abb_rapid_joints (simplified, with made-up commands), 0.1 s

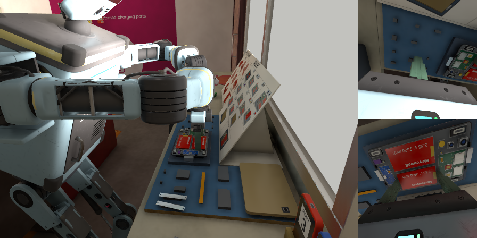R joints 113 0 -100 87 -90 80 87, 436 77 53, 1 0 -100, 0 100 0, 93. L joints 110 66 -93 123 -95 86 -123, 407 301 76, 0 0 -100, 0 -100 0, 0. Torso joints 436. Base. Camera 491 -656 460, -16 90 -40, 99 15 -4
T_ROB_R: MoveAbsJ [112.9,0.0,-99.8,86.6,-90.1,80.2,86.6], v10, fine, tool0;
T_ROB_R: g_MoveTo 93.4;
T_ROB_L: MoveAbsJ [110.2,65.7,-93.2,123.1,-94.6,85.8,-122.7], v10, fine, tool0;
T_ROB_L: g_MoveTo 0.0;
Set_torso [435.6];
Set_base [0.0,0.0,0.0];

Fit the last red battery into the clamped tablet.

T_ROB_R: MoveAbsJ [111.9,-0.3,-100.7,86.0,-90.8,79.5,86.5], v80, fine, tool0;
T_ROB_R: g_MoveTo 85.0;
T_ROB_L: MoveAbsJ [110.3,65.7,-93.1,122.8,-94.4,85.9,-122.9], v30, fine, tool0;
Set_torso [434.5];
Set_base [0.2,0.2,0.0];
